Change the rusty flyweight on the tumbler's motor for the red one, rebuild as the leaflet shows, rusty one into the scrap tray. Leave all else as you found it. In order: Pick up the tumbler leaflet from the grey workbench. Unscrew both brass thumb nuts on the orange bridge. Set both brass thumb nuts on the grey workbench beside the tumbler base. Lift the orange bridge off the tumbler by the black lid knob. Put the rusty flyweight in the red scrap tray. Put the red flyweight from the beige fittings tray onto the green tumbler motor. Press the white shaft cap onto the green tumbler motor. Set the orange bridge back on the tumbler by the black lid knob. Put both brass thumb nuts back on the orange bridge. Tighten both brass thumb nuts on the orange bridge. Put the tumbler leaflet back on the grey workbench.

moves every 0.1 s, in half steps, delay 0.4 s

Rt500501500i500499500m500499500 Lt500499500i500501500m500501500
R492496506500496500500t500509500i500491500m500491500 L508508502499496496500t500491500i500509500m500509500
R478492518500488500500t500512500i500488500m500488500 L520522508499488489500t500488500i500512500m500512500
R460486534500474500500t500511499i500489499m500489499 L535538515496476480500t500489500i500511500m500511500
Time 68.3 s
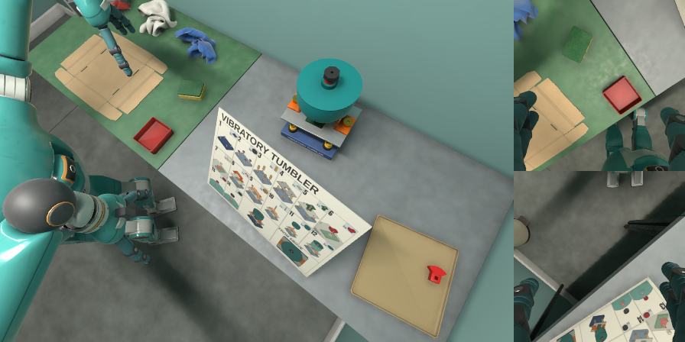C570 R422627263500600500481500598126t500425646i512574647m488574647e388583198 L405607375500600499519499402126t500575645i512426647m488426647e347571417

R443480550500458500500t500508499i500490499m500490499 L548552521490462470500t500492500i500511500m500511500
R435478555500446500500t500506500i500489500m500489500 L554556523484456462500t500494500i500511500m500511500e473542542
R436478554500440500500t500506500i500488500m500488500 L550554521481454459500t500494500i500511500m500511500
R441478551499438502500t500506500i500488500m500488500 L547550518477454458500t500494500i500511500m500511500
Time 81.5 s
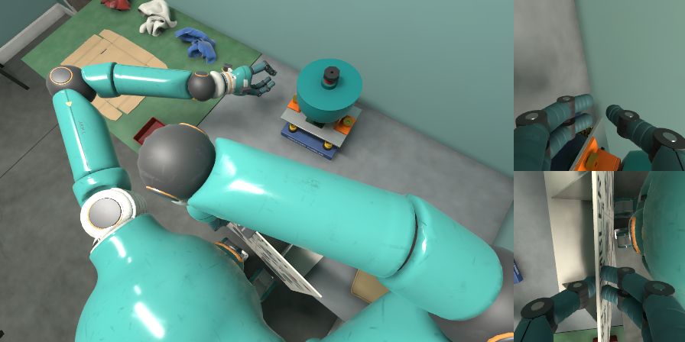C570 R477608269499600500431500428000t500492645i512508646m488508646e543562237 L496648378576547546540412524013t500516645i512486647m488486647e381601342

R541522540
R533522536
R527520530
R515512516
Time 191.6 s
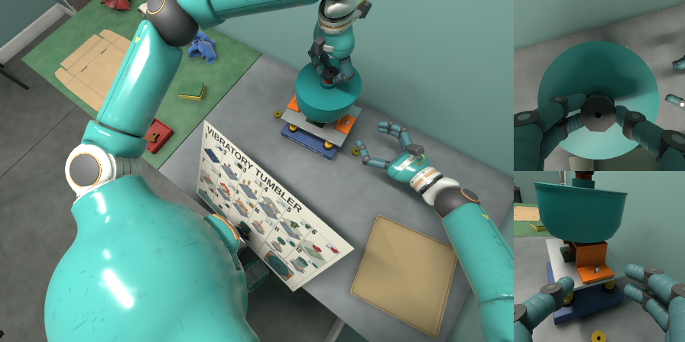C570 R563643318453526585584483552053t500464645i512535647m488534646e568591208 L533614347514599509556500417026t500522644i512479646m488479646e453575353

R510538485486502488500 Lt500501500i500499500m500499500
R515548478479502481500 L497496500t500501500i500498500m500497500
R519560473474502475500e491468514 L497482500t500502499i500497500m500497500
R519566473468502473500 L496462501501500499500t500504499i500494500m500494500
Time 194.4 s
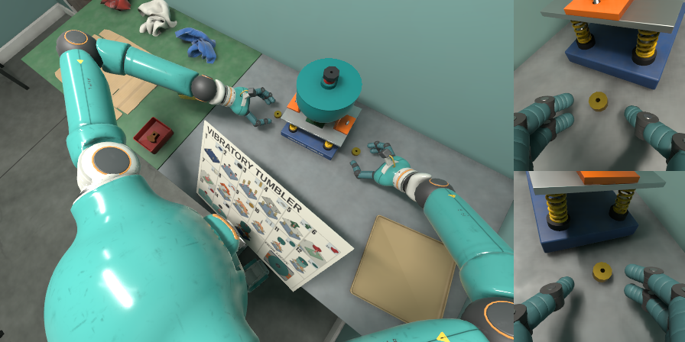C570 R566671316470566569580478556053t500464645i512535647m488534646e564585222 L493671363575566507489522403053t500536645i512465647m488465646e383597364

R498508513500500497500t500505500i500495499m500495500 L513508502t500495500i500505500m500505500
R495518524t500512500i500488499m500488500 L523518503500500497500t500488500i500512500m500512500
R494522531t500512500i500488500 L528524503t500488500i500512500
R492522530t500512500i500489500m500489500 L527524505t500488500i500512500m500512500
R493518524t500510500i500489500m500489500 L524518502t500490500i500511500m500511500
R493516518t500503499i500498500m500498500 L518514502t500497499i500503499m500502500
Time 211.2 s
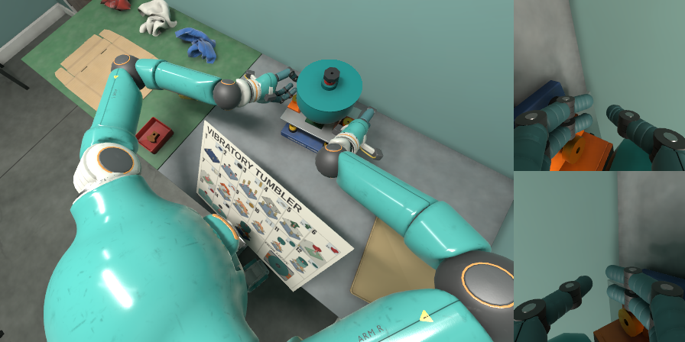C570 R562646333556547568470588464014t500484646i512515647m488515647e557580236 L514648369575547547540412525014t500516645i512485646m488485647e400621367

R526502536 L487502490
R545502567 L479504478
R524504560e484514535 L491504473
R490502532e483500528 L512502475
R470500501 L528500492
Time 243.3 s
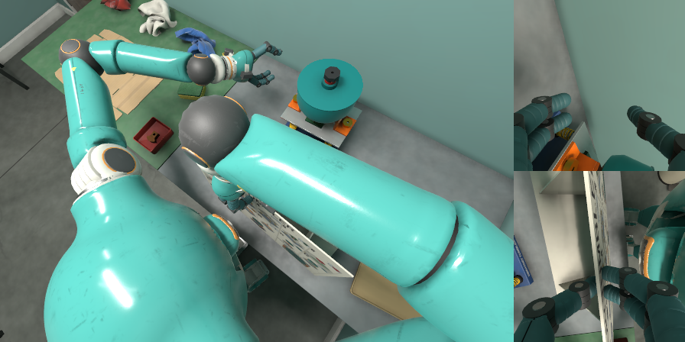C570 R485610277500600499430499428000t500494644i512509645m488510646e543552231 L499641384576547545541412524059t500539645i512462647m488463647e380602363

R540528539
R535526533
R528522526t500514493i500496498m500491496
R517514514
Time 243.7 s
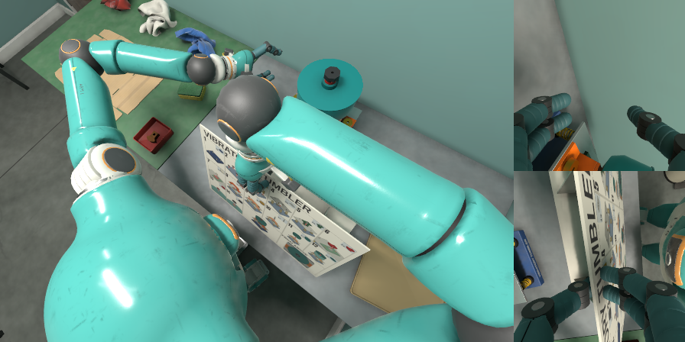C570 R494613286499600499430499428000t500493644i512508645m488510646e546556233 L499641384576547545541412524059t500539645i512462647m488463647e381602363

R507506504
hold
hold
R500504500t500512495i500496499m500492497
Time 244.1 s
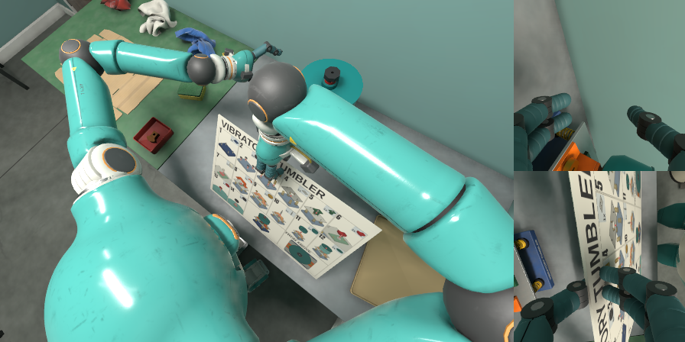C570 R501618294499600499430499428000t500491645i512508645m488510646e548561236 L499641384576547545541412524059t500539645i512462647m488463647e381602363

Rt500504498i500499499m500497499
Rt500499500i500501500m500501500
Rt500498500i500502500m500502500
Rt500497500i500504501m500504500
Rt500496499i500505500m500504500
Rt500486500i500515501m500514501
Rt500479500i500522501m500521501
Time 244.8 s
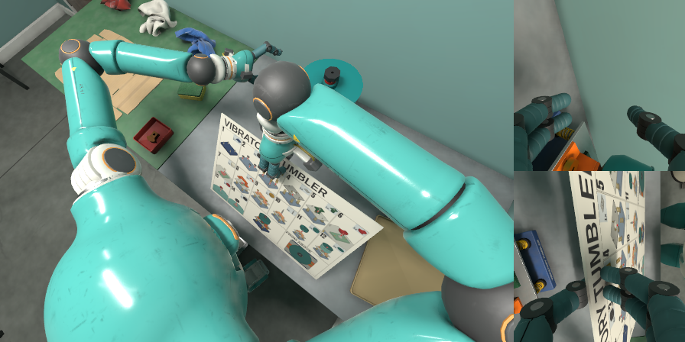C570 R502619294499600499430499428003t500490646i512509644m488511645e548562236 L499641384576547545541412524059t500539645i512462647m488463647e381602363

Rt500482501i500517502m500516501
Rt500489500i500509501
hold
hold
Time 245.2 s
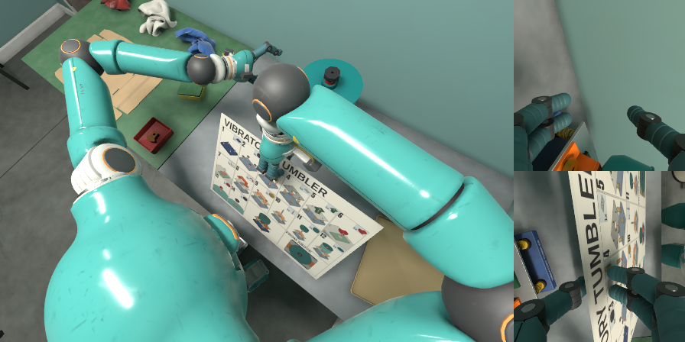C570 R502619294500600499430499428022t500481645i512520645m488520646e548562236 L499641384576547545541412524059t500539645i512462647m488463647e381602363

Ri500501500
hold
R500498500
R503490503
R506478506
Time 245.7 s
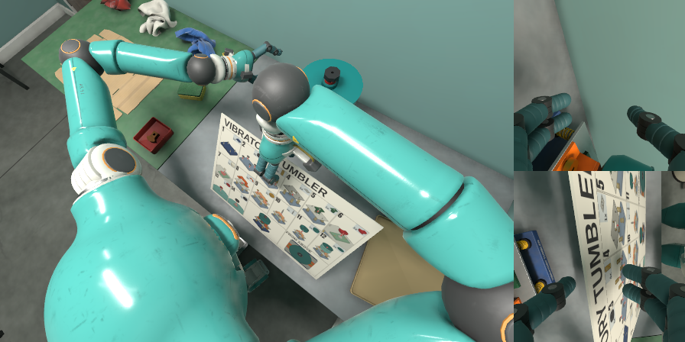C570 R502619294500600499430500428050t500466646i512533647m488533647e548562236 L499641384576547545541412524059t500539645i512462647m488463647e381602363

R504466504e490482496
R501456501
R497452497
R494456494
R496472496
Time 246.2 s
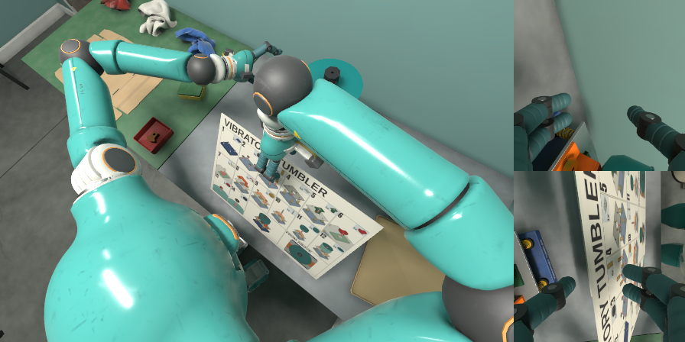C570 R503616295500600500430500428050t500466646i512533647m488533647e548561236 L499641384576547545541412524059t500539645i512462647m488463647e381602363

hold
hold
hold
hold
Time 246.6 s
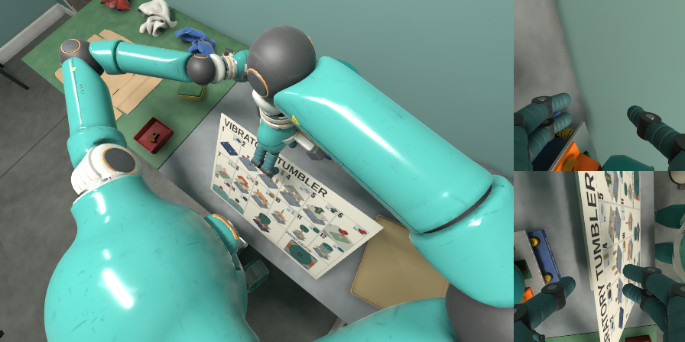C570 R502607294500600500430500428050t500466646i512533647m488533647e545557234 L499641384576547545541412524059t500539645i512462647m488463647e380602363

hold
hold
hold
hold
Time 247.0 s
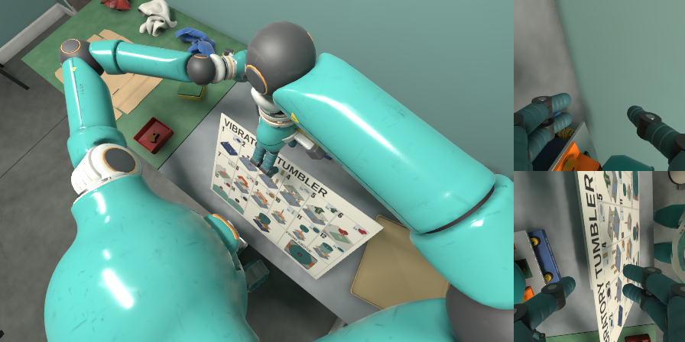C570 R502606294500600500430500428050t500466646i512533647m488533647e545556234 L499641384576547545541412524059t500539645i512462647m488463647e381602363

hold
hold
hold
hold
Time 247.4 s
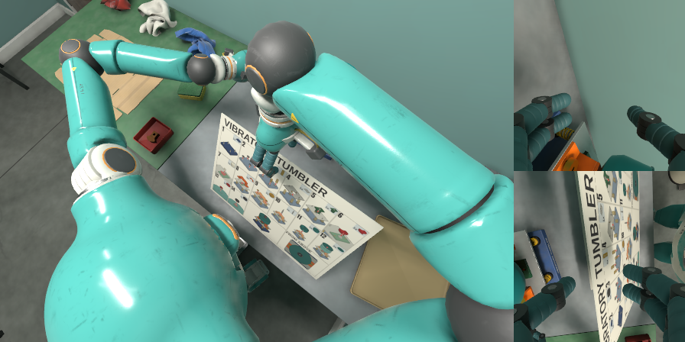C570 R502606294500600500430500428050t500466646i512533647m488533647e545556234 L499641384576547545541412524059t500539645i512462647m488463647e381602363

done
